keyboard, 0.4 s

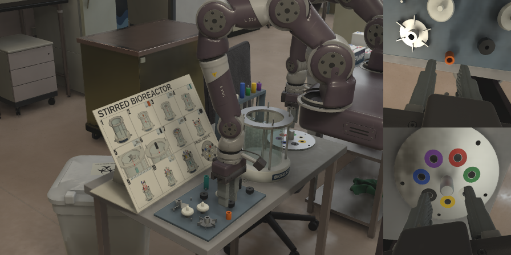R 380 703 1678, 0 100 0, 39 0 92, 45. L 102 708 1141, 0 100 0, 65 0 76, 30. Base. Camera 782, 0 40 92, 100 0 0

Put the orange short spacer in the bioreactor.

L> f2 w1
